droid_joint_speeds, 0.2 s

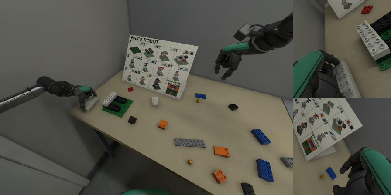R joints 95 79 -74 117 77 -73 33, 488 -307 243, 0 -1 -100, 100 10 0, 15, tips 15 25 125, 15 68 125, 6 44 75, -10 40 67, -22 39 60. L joints 60 65 -67 95 68 -46 12, 558 296 24, 0 -1 -100, -94 33 0, 65, tips 15 9 124, 15 -98 126, 6 -44 68, -9 -40 61, -21 -40 55. Torso joints 277. Base. Head -2 40. Camera 124 -3 483, 71 -3 -71, -4 -100 0

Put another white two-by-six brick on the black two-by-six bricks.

[0.00, 0.00, 0.00, 0.00, 0.00, 0.01, 0.00, 0.84, 0.000, 0.000, 0.000, 0.000, 0.000, 0.000, 0.000, 0.000, 0.000, 0.000, 0.000, 0.000, 0.000, 0.000, 0.000, 0.36, 0.07, -0.09, 0.20, 0.12, -0.26, 0.09, 0.47, 0.000, 0.000, 0.000, 0.000, 0.000, 0.000, 0.000, 0.000, -0.006, -0.005, 0.000, -0.009, -0.002, 0.001, -0.008, 0.002, 0.000, 0.000, 0.00, 0.00, 0.00]
